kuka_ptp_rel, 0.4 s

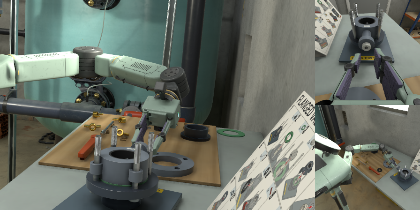R joints -52 96 92 93 25 63 77, 731 -158 91, -16 -87 -46, -98 18 0, 31. Torso joints 582. Base. Camera 836 -1078 376, -9 97 -20, 99 11 8

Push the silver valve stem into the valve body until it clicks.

PTP_REL {A1 -11.38, A2 12.96, A3 1.42, A4 10.06, A5 5.45, A6 3.44, A7 -5.79}
GRIP(23.7)
